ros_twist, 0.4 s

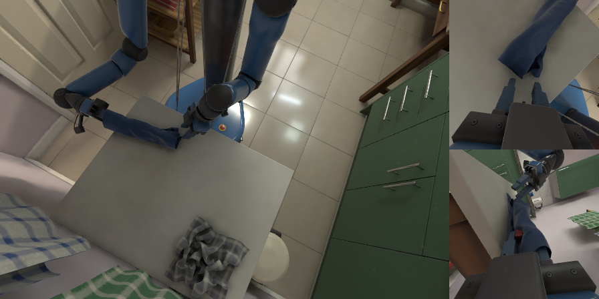R 467 -120 815, -5 100 1, 14 -1 99, 28. L 386 104 816, 32 -39 -86, -80 -60 -2, 34. Base. Camera 606 305 1521, -30 -6 -95, -44 89 8

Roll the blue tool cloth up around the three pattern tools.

right_twist: {linear: {x: 0.000, y: 0.000, z: 0.000}, angular: {x: 0.00, y: 0.00, z: 0.00}}
right_gripper: {position: 0.024}
left_twist: {linear: {x: -0.012, y: -0.032, z: 0.003}, angular: {x: 0.03, y: 0.08, z: 0.62}}
left_gripper: {position: 0.034}
cmd_vel: {linear: {x: 0.000, y: 0.000}, angular: {z: 0.000}}
